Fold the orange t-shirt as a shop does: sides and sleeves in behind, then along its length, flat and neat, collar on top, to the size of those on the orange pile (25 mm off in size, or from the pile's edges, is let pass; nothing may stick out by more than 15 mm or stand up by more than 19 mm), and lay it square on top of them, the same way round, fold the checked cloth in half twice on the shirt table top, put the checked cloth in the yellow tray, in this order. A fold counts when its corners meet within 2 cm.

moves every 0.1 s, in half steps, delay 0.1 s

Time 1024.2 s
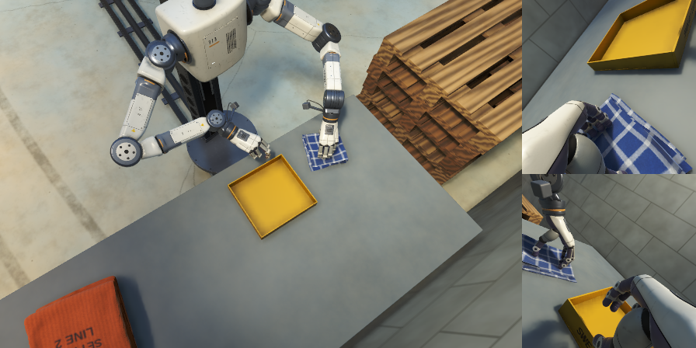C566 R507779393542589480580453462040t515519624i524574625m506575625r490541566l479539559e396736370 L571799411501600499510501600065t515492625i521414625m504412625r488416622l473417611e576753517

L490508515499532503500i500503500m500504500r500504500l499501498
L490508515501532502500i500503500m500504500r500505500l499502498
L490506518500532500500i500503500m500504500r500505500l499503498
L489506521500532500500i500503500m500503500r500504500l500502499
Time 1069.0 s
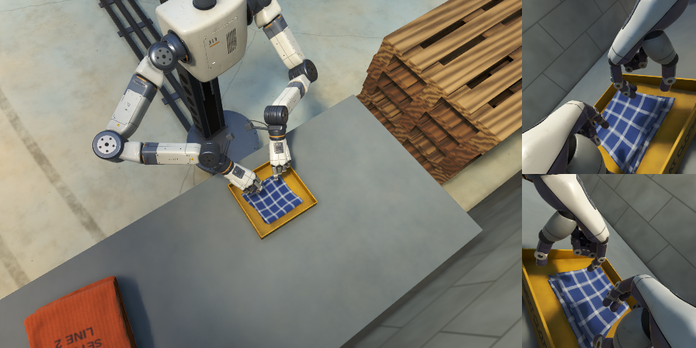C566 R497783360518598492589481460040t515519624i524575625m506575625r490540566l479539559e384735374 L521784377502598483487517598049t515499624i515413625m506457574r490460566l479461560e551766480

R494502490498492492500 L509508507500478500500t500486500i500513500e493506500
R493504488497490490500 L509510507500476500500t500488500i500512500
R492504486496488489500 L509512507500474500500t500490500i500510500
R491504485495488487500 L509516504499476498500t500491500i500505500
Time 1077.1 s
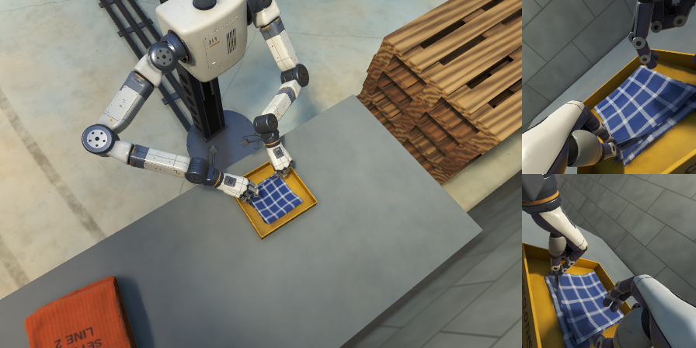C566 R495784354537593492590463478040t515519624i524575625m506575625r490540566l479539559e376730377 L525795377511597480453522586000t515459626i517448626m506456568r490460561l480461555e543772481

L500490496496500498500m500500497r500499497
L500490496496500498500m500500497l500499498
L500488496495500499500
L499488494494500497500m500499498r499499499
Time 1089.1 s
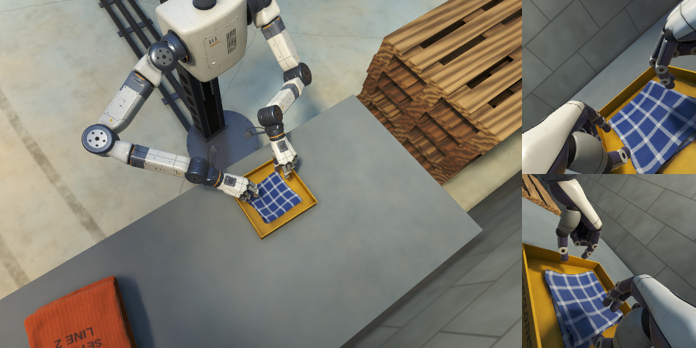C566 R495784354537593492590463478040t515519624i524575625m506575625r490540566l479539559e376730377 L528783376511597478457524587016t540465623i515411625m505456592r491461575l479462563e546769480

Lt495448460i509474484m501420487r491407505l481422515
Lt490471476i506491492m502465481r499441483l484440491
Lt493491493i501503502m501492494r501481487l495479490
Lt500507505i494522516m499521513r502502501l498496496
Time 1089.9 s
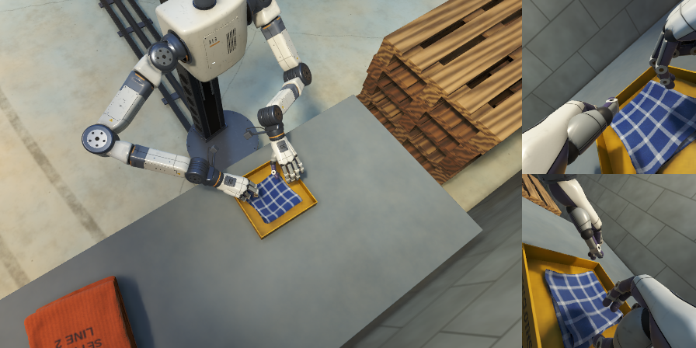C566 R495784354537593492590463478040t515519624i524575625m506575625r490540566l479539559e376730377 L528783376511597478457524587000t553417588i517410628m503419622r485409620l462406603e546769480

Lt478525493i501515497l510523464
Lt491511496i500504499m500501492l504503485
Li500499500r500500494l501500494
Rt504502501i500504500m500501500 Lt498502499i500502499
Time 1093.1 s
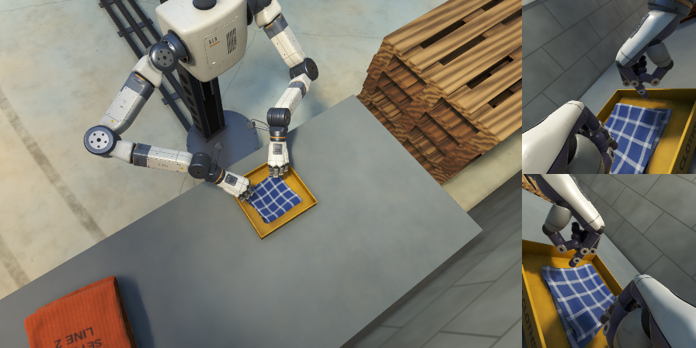C566 R493785354529595490589469467000t521544580i517548625m506544574r490540566l478539559e377732377 L517784372497595468504532595000t521456580i517452624m506456574r490460566l478461560e553767484

R498504501501508506500 L479502492493534500500
R498504501501508506500 L476504491493536500500
R498506501501508506500 L476508491494536501500
R499508503503508505500 L476512491493536504500
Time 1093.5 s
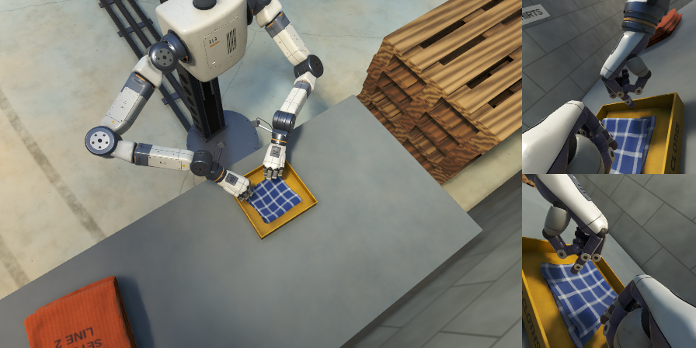C566 R493786354524596490589473462000t521544580i517548625m506544574r490540566l478539559e378733377 L512784370489593465527537589000t521456580i517452624m506456574r490460566l478461560e557762483

R499512503501508506500 L475516489493534504500
R502516503501508506500 L475524489493534504500
R502522503503508505500 L474530487493536504500
R502524503503508505500 L475534489493534504500
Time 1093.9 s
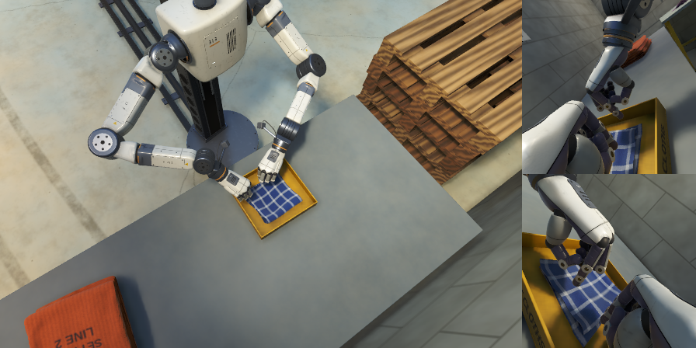C566 R493789355520597490587478456000t521544580i517548625m506544574r490540566l478539559e380735376 L507788368478591465546542578000t521456580i517452624m506456574r490460566l478461560e558757480

R502522503503508505500 L476532491495528503500
R502516503503506505500 L482526492497522502500
R502512503502506503500 L487520494497516502500
R501508502 L491512496497510502500
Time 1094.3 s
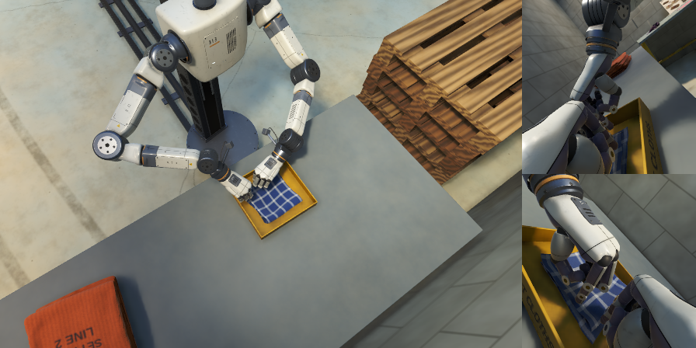C566 R493793356516598491585482451000t521544580i517548625m506544574r490540566l478539559e382738376 L502794366469589467560545566000t521456580i517452624m506456574r490460566l478461560e552760475

R501504502 L495506499498506501500
hold
hold
hold
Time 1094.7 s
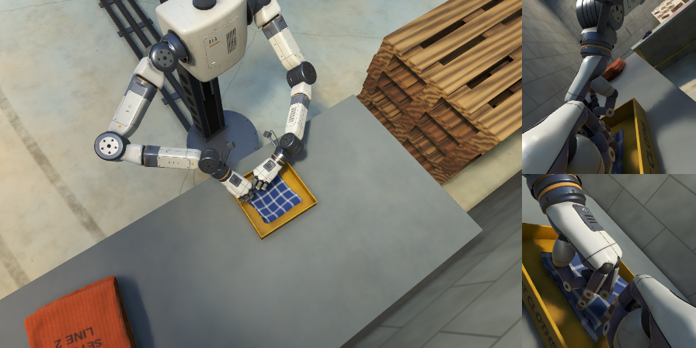C566 R493794356515598491585482450000t521544580i517548625m506544574r490540566l478539559e383739376 L500795365467588467563547562000t521456580i517452624m506456574r490460566l478461560e549762474

L501502502
L501506502
L500510500
L500510500
L500510500
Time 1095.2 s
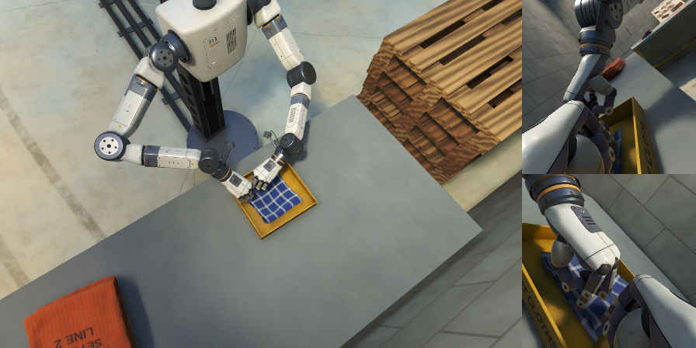C566 R493794356515598491585482450000t521544580i517548625m506544574r490540566l478539559e383739376 L501797366467588467563547562000t521456580i517452624m506456574r490460566l478461560e549762474

L500512500
L500510500
hold
hold
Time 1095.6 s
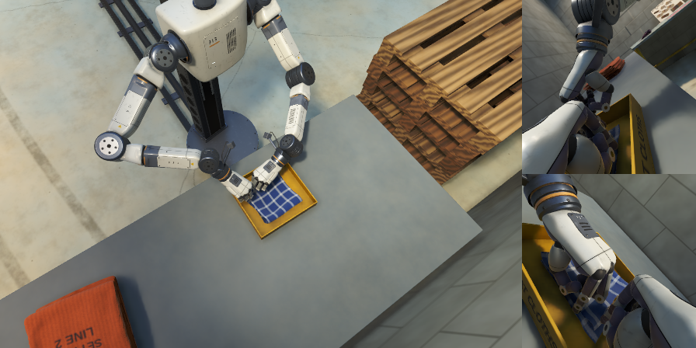C566 R493794356515598491585482450000t521544580i517548625m506544574r490540566l478539559e383739376 L501799366467588467563547562000t521456580i517452624m506456574r490460566l478461560e548763474

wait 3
L500502500
L500504500
hold
L500504500
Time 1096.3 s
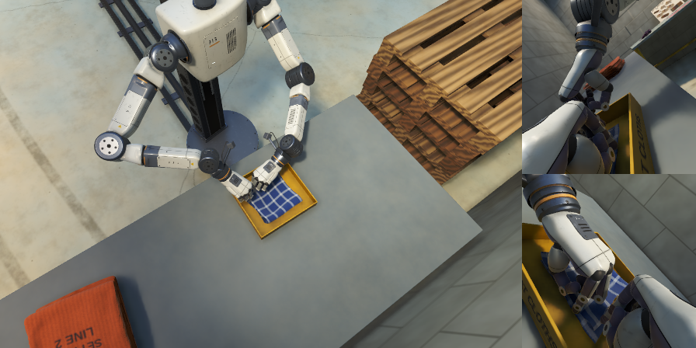C566 R493794356515598491585482450000t521544580i517548625m506544574r490540566l478539559e383739376 L501799366467588467563547562000t521456580i517452625m506456574r490460566l478461560e547763474

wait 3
R500504500
R500508500
R500512500
R502512499
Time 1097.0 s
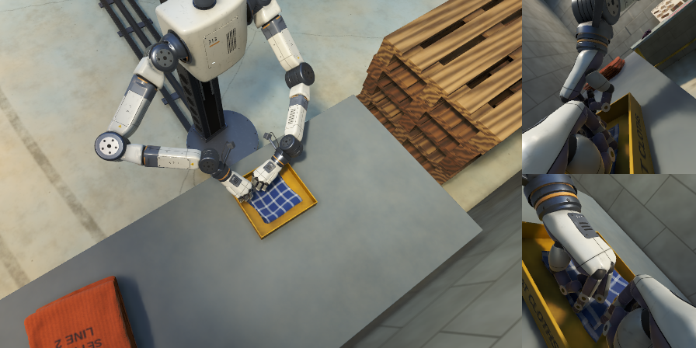C566 R493795356515598491585482450000t521544580i517548625m506544574r490540566l478539559e383739376 L501799366467588467563547562000t521456580i517452625m506456574r490460566l478461560e547764474

R502512499501500502500
R500510500
R499508498
R499506498
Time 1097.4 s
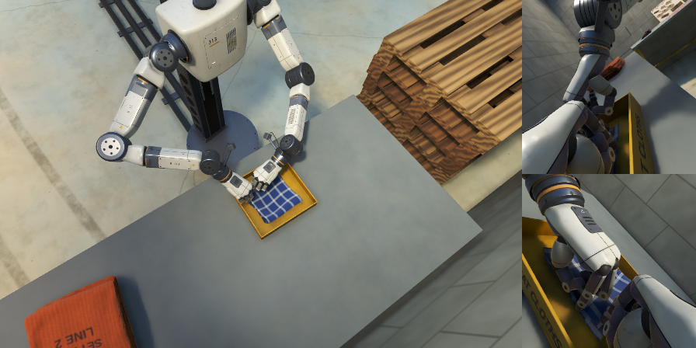C566 R493797356514599491585483450000t521544580i517548625m506544574r490540566l478539559e383740376 L501799366467588467563547562000t521456580i517452625m506456574r490460566l478461560e547764474

hold
R500502500
R500502500
R500504500
hold
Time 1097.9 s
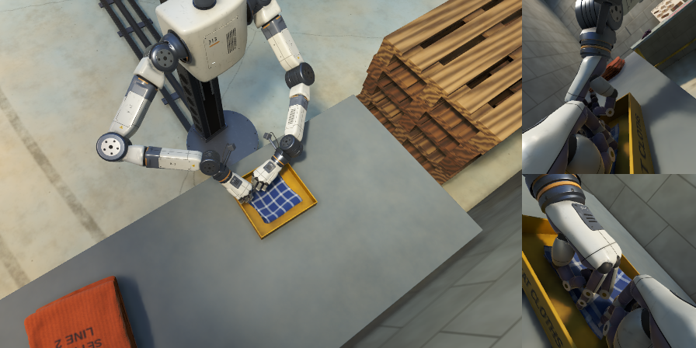C566 R493798356514599491585483450000t521544580i517548625m506544574r490540566l478539559e383740376 L501799366467588467563547562000t521456580i517452625m506456574r490460566l478461560e547764474

hold
R500502500
R500504500 Li500500499
Li500501499
hold
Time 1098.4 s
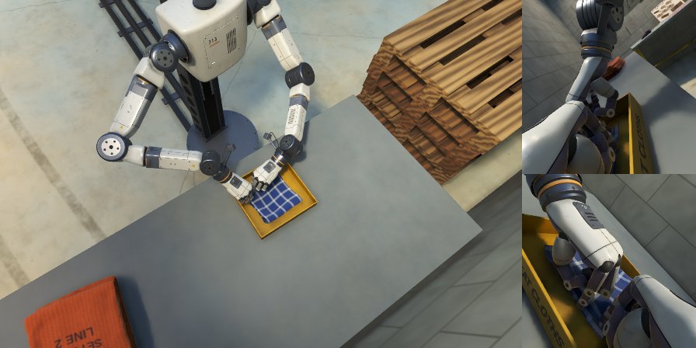C566 R493798356514599491585483450000t521544580i517548625m506544574r490540566l478539559e383741376 L501799366467588467563547562000t521456580i517452624m506456574r490460566l478461560e547764474

Li501503499
Li501504499
Li501506498
Li501507497
Li501508497
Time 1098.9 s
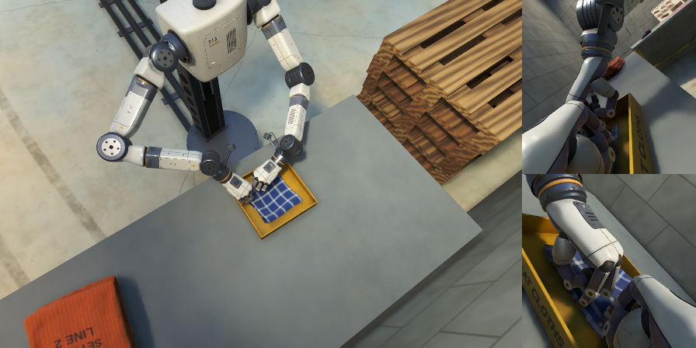C566 R493799356514599491585483450000t521544580i517548625m506544574r490540566l478539559e383741376 L501799366467588467563547562000t521456580i518454624m506456574r490460566l478461560e547764474

Li501507497
L502504499i501507497
Li501507496
Li501507497
Li501507497
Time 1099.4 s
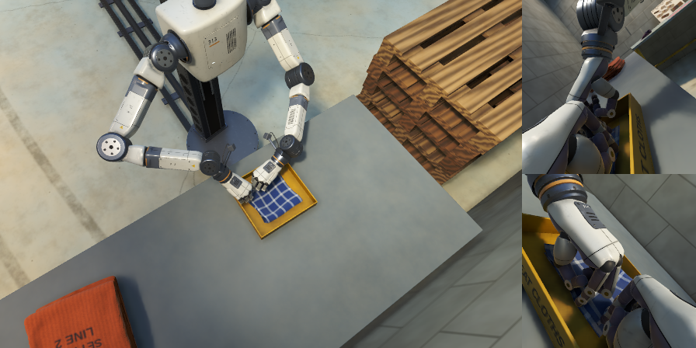C566 R493799356514599491585483450000t521544580i517548625m506544574r490540566l478539559e383741376 L500799365467588467563547562000t521456580i518458622m506456574r490460566l478461560e547763474

R499500498 L501504502
R498500497 Li501506497
R498500497 L500504500
R498502497 Li500503498
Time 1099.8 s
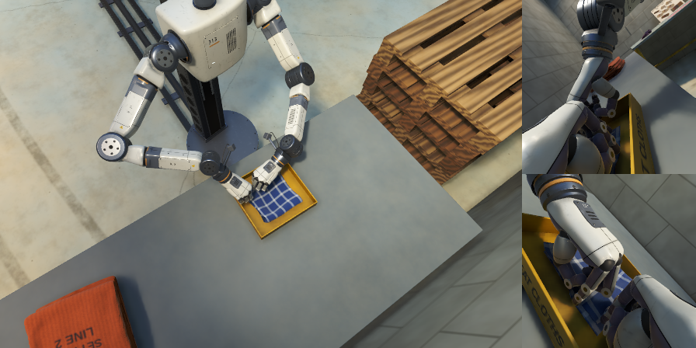C566 R493799356514599491585483450000t521544580i517548625m506544574r490540566l478539559e383741376 L501799366467588467563547562000t521456580i520461621m506456574r490460566l478461560e547763474

R495502496 Li500502499
R495502496 Li500501499
R495500496 L501502502i499500500
R498500497 Li499499500
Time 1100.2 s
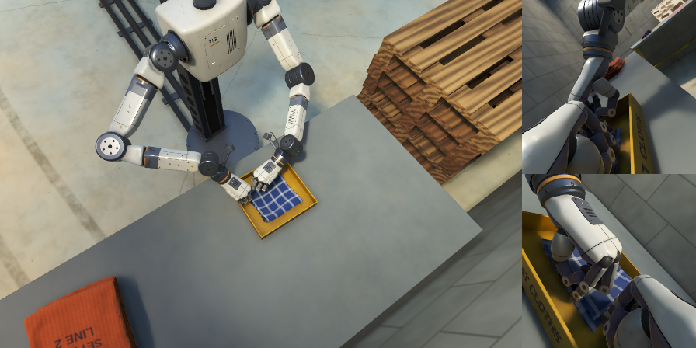C566 R492799355514599491585483450000t521544580i517548625m506544574r490540566l478539559e383740376 L501799366467588467563547562000t521456580i519462620m506456574r490460566l478461560e547763474

R499502498 Li499500500
R499502498 L502504499i499500500
Li499500500
L500502500i499499500
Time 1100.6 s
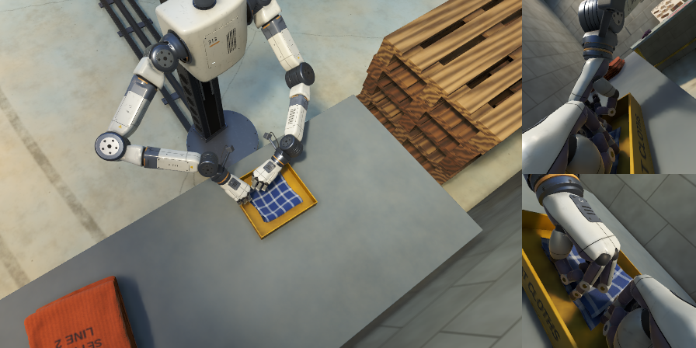C566 R491799355514599491585483450000t521544580i517548625m506544574r490540566l478539559e382740377 L501799366467588467563547562000t521456580i519461621m506456574r490460566l478461560e547763474

hold
Li499499501
hold
hold
Li499500500
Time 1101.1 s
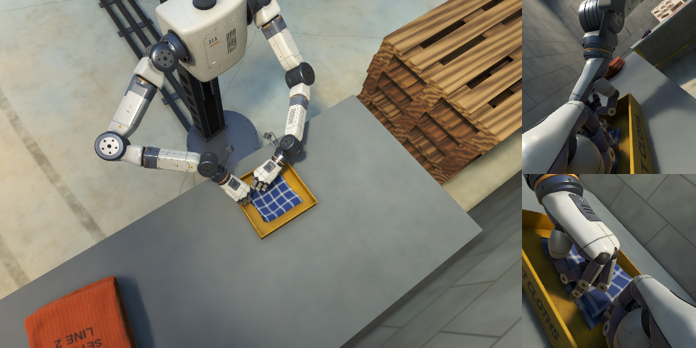C566 R491799355514599491585483450000t521544580i517548625m506544574r490540566l478539559e382740377 L501799366467588467563547562000t521456580i518459622m506456574r490460566l478461560e547763474

Li498498500
R500498500 Li498497500
R500496500 L499498498i498497500
R502494499 L499496498i497496500
R502492499 L499492498i497496501
R500488500 L500488500i498496501
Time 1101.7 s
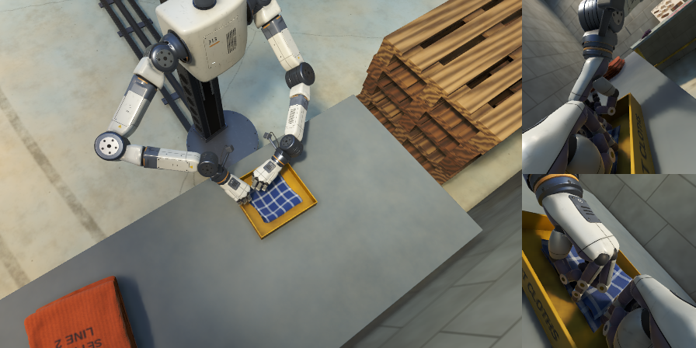C566 R491798355514599491585483450000t521544580i517548625m506544574r490540566l478539559e382739376 L501799366467588467563547562000t521457581i518456623m506456574r490460566l478461560e548763474

R498488501 L500486500i500498501
R500490500 L500490500
R500492500 L500492500
Li500498501
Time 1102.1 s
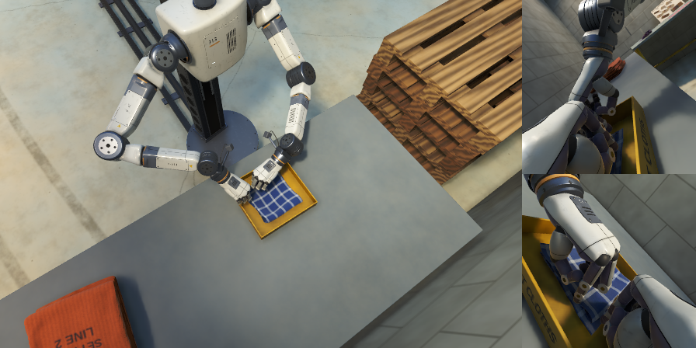C566 R491796355514599491585483450000t521544580i517548625m506544574r490540566l478539559e382739376 L501796366467588467563547562000t521456580i518454624m506456574r490460566l478461560e548762474

hold
hold
hold
R502500499502502499500
R503500501502504496500 L501500502498498501500
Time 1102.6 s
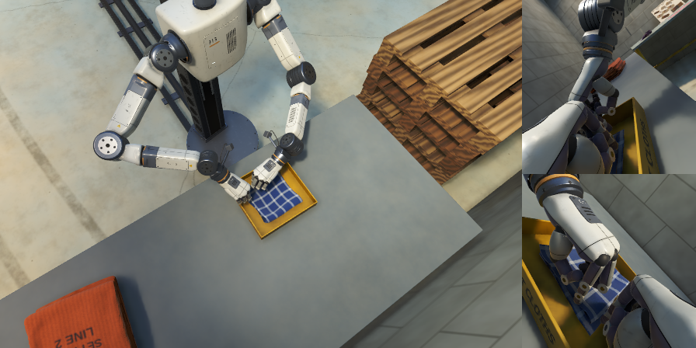C566 R491795355514599491585483450000t521544580i517548625m506544574r490540566l478539559e382738376 L501796366467588467563547562000t521456580i518453624m506456574r490460566l478461560e549762474

R505500504506506494500 L501502502498498504500
R507500508508508493500
R507502508509510492500 L501504502498500504500
R507502508511510491500 L502502503
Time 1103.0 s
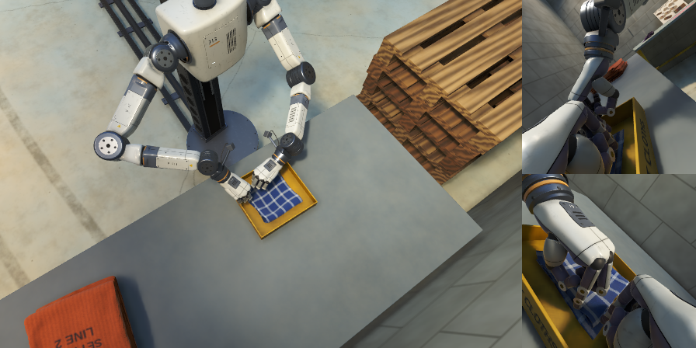C566 R493795356518598495582482445000t521544580i517548625m506544574r490540566l478539559e382739377 L501796366465587466562549562000t521456580i518453624m506456574r490460566l478461560e548763475

R509502507509510492500 L502504503497500502500
R509504507510510494500 L502504503497500502500
R506508506509508495500 L501508502
R504510502507506496500 L503510501498500501500
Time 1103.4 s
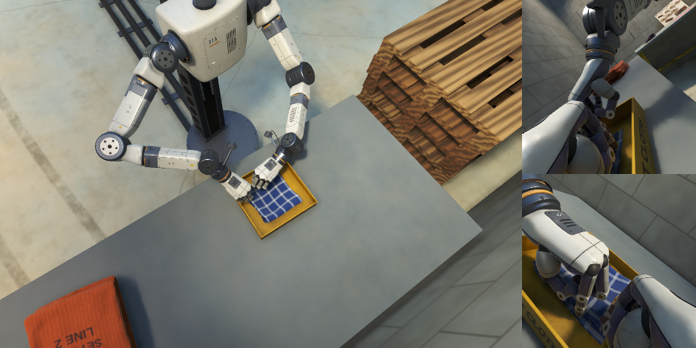C566 R494796357523597501577482438000t521544580i517548625m506544574r490540566l478539559e382741377 L501797367464586464561551561000t521456580i518453624m506456574r490460566l478461560e548765476

R503510501 L500508500
R500508500 L498506501
R500506500 L498504501
L500504500
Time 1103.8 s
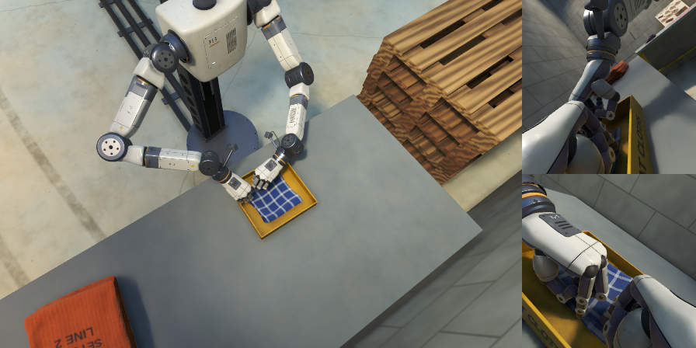C566 R495798358524597502575483436000t521544580i517548625m506544574r490540566l478539559e382742377 L501798367464586463561552560000t521456580i518453624m506456574r490460566l478461560e547766477

hold
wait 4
R500502500 L501502497
hold
R498502501
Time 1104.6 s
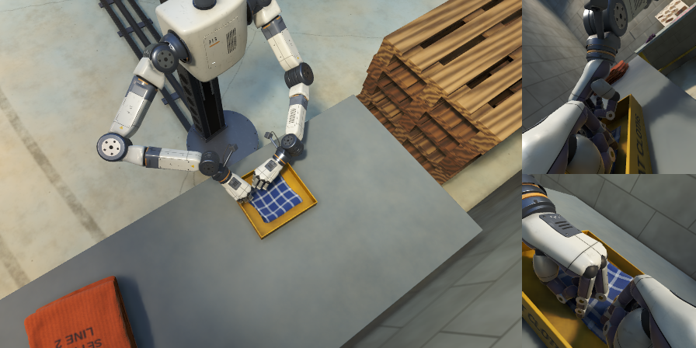C566 R495798358524597502575483436000t521544580i517548625m506544574r490540566l478539559e382743378 L501799366464586463561552560000t521456580i518453624m506456574r490460566l478461560e547766477

R498502501 L500502500
R497502499 Li499499500
R495502496 L500504500
R495502496
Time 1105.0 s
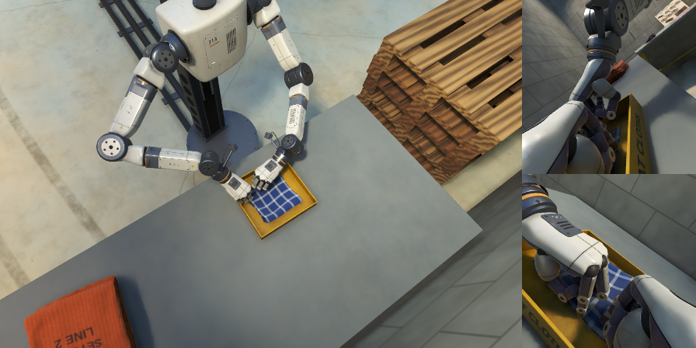C566 R495798358524597502575483437000t521544580i517548625m506544574r490540566l478539559e382743378 L501799366464586463561552560000t521456580i518453624m506456574r490460566l478461560e547766477

R495502496 Li499498501
R495502496 Li499497501
hold
R498502497
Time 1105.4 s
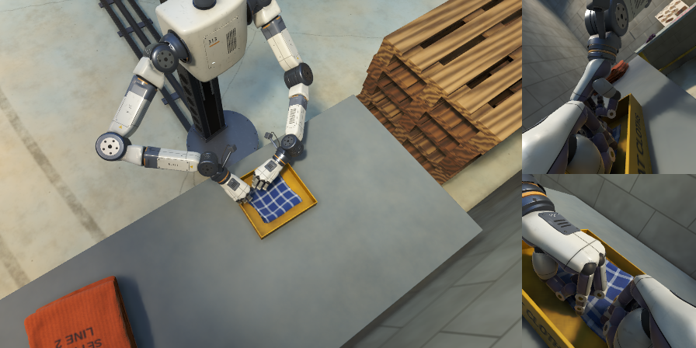C566 R494799357524597502575483436000t521544580i517548625m506544574r490540566l478539559e382742378 L501799366464586463561552560000t521456580i517452625m506456574r490460566l478461560e546766477

R499502498
Li500501500
hold
Li500502499
hold
R500500500 L500500500
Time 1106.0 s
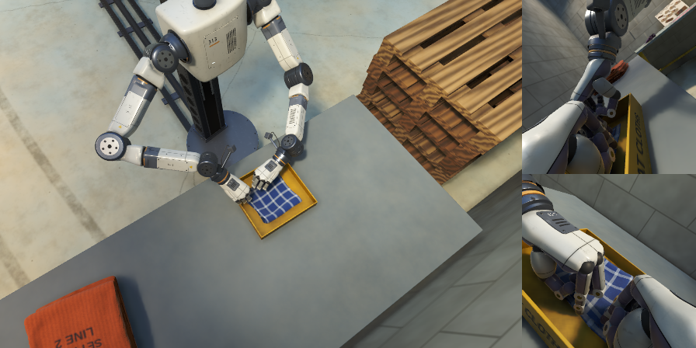C566 R493799357524597502575483436000t521544580i517548625m506544574r490540566l478539559e381742378 L501799366464586463561552560000t521456580i517451625m506456574r490460566l478461560e546766477

R500498500 L502498499
R500496500 L502496499i499500500
R500492500 L500492500
R500488500 L500490500i499498501
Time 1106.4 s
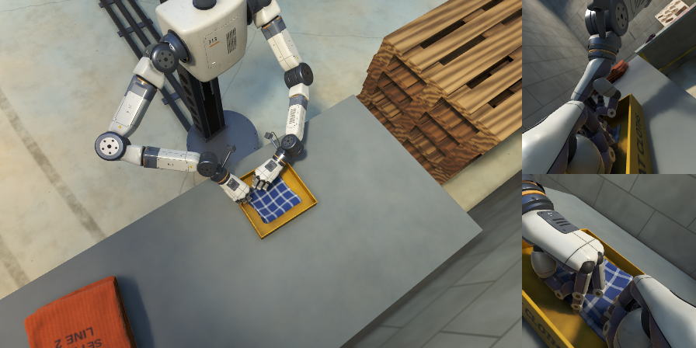C566 R493798357524597502575483436000t521544580i517548625m506544574r490540566l478539559e381742378 L501799366464586463561551561000t521456580i518454624m506456574r490460566l478461560e547766477

R500486500 L500488500
R502488499 L500490500
R502492499 L500492500i500499500
R500494500 L500494500
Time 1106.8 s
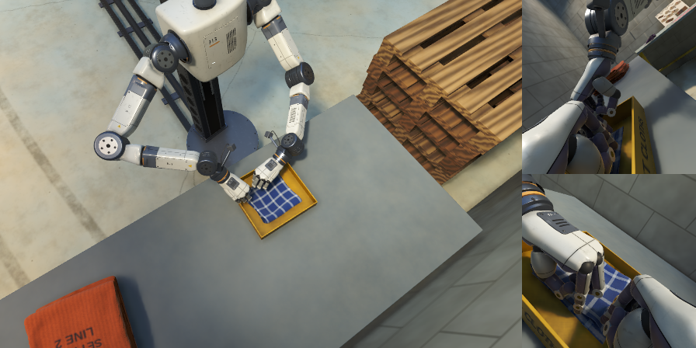C566 R493796357524597502575483436000t521544580i517548625m506544574r490540566l478539559e381741378 L501797366464586463561551561000t521456580i517452624m506456574r490460566l478461560e547766477

R500494500 L499494498
hold
hold
hold
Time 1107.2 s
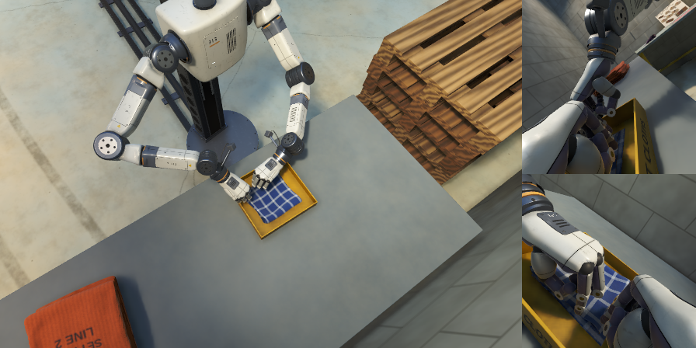C566 R493795357524597502575483436000t521544580i517548625m506544574r490540566l478539559e381740377 L501796366464586463561552560000t521456580i517452624m506456574r490460566l478461560e548765476

R501502502 L500502500
R501504502 L498502501
R502506503 L497504499
R504506502 L496506498501502502500
R504510502 L496508498
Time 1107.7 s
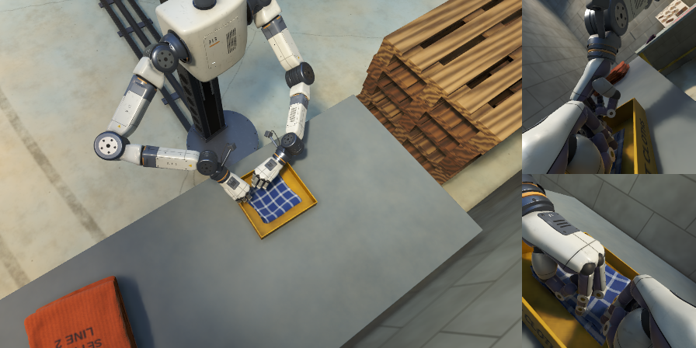C566 R494795357524597502575483436000t521544580i517548625m506544574r490540566l478539559e381741377 L501796366464586463561552560000t521456580i517452624m506456574r490460566l478461560e548765476

R502512503 L497510499
R501512502 L497510499
R501508502499502498500 L498508501
R500506500 L500506500
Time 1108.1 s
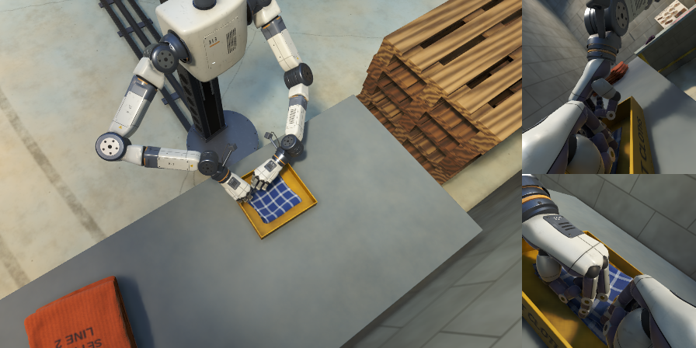C566 R494797358524597502575483436000t521544580i517548625m506544574r490540566l478539559e382742378 L500798366463586464561552560000t521456580i517452624m506456574r490460566l478461560e546766476

R500504500500500500500 L500504500
hold
hold
hold
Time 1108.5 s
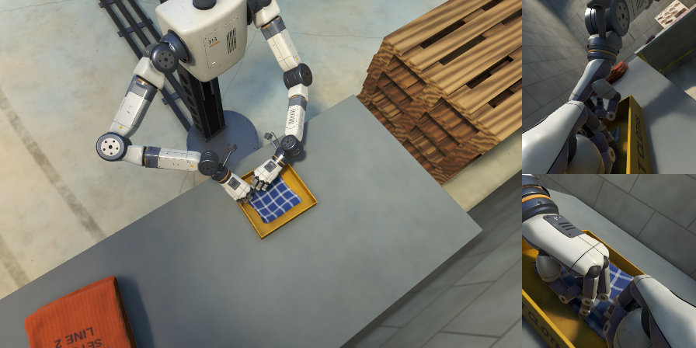C566 R494798358524597502575482436000t521544580i517548625m506544574r490540566l478539559e382743378 L500799366463586464561552560000t521456580i517452624m506456574r490460566l478461560e546766476

L500502500
L500504500
L499506498
L499506498
Li500501500
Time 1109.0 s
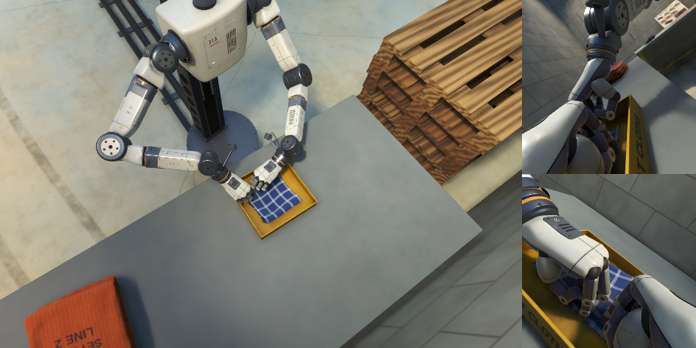C566 R494798358524597502575482436000t521544580i517548625m506544574r490540566l478539559e382743378 L500799366463585464561552560000t521456580i517452624m506456574r490460566l478461560e545767476

hold
hold
R499502498
hold
R496502498
